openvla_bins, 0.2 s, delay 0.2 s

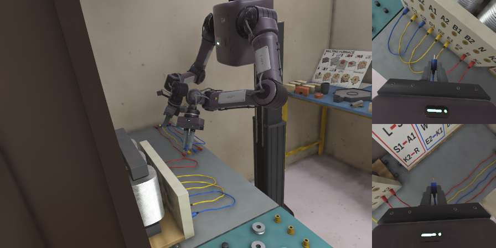R -108 1 1299, -38 81 45, 19 -40 89, 13. L 5 92 1062, -14 99 -5, -86 -9 50, 13. Base. Camera 1485, -12 -92 -38

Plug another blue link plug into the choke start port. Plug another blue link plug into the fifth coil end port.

126 139 120 126 110 120 0 114 143 134 131 155 138 0 128 128 128
